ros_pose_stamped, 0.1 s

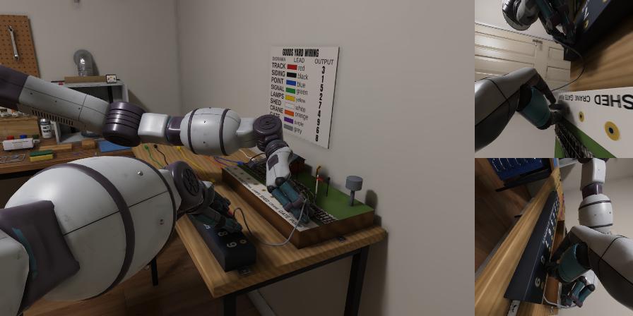R 683 -254 64, 72 -5 -69, 16 98 9, 1, tips 21 44 153, 25 75 156, 9 56 79. L 853 -298 72, 38 -62 -68, 74 65 -18, 12, tips 21 -35 153, 23 -82 155, 9 -54 91. Base. Camera 417 -832 445, 41 85 -33, 90 -43 1
right_pose: {position: {x: 0.6826, y: -0.2543, z: 0.0638}, orientation: {x: 0.091, y: 0.914, z: 0.010, w: 0.394}}
right_gripper: {position: 0.0007}
right_thumb: {thumb_x: 0.0205, thumb_y: 0.0441, thumb_z: 0.1526}
right_index: {index_x: 0.0250, index_y: 0.0746, index_z: 0.1558}
right_middle: {middle_x: 0.0085, middle_y: 0.0558, middle_z: 0.0788}
left_pose: {position: {x: 0.8527, y: -0.2985, z: 0.0717}, orientation: {x: 0.347, y: 0.849, z: -0.237, w: 0.321}}
left_gripper: {position: 0.0124}
left_thumb: {thumb_x: 0.0209, thumb_y: -0.0353, thumb_z: 0.1530}
left_index: {index_x: 0.0229, index_y: -0.0821, index_z: 0.1549}
left_middle: {middle_x: 0.0086, middle_y: -0.0542, middle_z: 0.0909}
base: {forward: 0.0000, left: 0.0000, turn_left: 0.000}

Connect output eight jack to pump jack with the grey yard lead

right_pose: {position: {x: 0.6822, y: -0.2543, z: 0.0635}, orientation: {x: 0.091, y: 0.915, z: 0.009, w: 0.394}}
right_gripper: {position: 0.0101}
right_thumb: {thumb_x: 0.0215, thumb_y: 0.0350, thumb_z: 0.1526}
right_index: {index_x: 0.0225, index_y: 0.0821, index_z: 0.1542}
right_middle: {middle_x: 0.0085, middle_y: 0.0548, middle_z: 0.0823}
left_pose: {position: {x: 0.8527, y: -0.2980, z: 0.0709}, orientation: {x: 0.346, y: 0.849, z: -0.237, w: 0.320}}
left_gripper: {position: 0.0146}
left_thumb: {thumb_x: 0.0219, thumb_y: -0.0336, thumb_z: 0.1536}
left_index: {index_x: 0.0229, index_y: -0.0821, index_z: 0.1546}
left_middle: {middle_x: 0.0086, middle_y: -0.0545, middle_z: 0.0934}
base: {forward: -0.0002, left: 0.0002, turn_left: 0.000}
